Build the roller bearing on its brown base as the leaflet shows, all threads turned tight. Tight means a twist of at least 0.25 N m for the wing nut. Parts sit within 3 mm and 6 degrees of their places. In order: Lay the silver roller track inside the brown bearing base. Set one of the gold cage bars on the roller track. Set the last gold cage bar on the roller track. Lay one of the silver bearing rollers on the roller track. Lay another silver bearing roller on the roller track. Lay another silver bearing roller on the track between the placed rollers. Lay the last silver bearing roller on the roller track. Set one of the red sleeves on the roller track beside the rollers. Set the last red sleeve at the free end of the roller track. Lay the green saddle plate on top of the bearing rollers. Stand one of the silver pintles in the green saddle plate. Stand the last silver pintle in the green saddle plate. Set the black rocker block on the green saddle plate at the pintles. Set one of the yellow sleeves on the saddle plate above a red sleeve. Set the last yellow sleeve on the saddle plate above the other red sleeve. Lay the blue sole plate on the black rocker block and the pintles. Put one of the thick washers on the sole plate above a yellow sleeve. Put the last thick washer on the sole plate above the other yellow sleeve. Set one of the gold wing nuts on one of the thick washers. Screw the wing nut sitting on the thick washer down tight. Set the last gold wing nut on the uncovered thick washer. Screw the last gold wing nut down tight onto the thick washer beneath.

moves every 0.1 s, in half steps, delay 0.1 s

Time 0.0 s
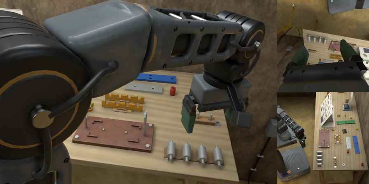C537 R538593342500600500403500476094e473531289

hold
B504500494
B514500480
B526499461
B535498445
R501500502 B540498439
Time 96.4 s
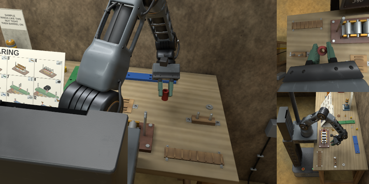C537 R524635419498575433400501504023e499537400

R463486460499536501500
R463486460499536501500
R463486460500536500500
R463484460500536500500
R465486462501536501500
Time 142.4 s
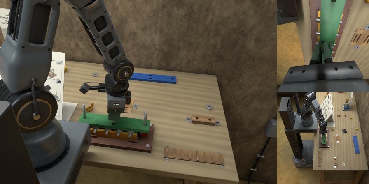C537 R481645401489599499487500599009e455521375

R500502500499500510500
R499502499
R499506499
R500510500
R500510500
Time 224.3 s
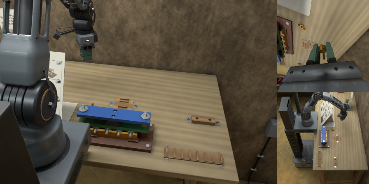C537 R450625465499600501457499590021e441526396

R585500431499464499500
R580500427500464500500
R577502424500462500500
R576504420500462497500
R573506418500464497500
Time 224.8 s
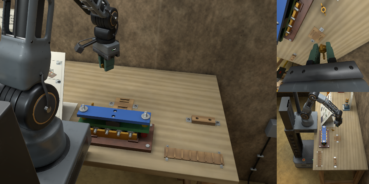C537 R474625443499600501427499568021e447521383

R569510416499466499500
R567514415499466499500
R566516414499464499500
R564516412499464499500
R561516412499466499500
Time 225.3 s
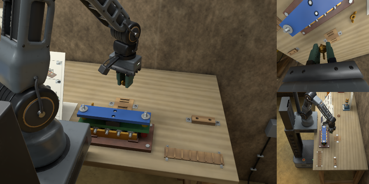C537 R493628421500600501409499541021e451520375

R560518414500466500500
R553520424500470500500
R544522437499476499500
R528524463499484499500
R512524484
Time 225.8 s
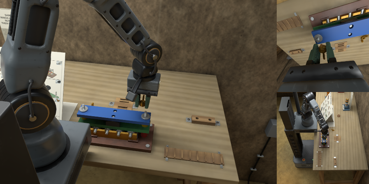C537 R506633401500600501401499515021e458521372

R504516496
hold
hold
hold
R501500501
R502502504
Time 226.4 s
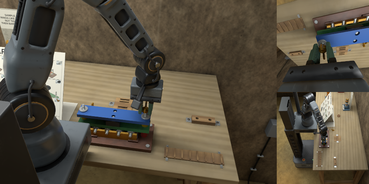C537 R507636400500600500401500514021e460522372

R502504507500498500500
R503504506
hold
R500504500
R500508500
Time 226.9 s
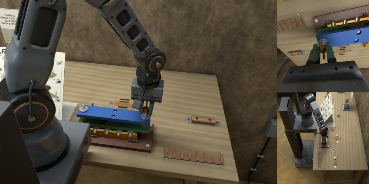C537 R508637401500600500401500513021e460522373

R500510500
R500508500
R499508499
R500510500
R500510500
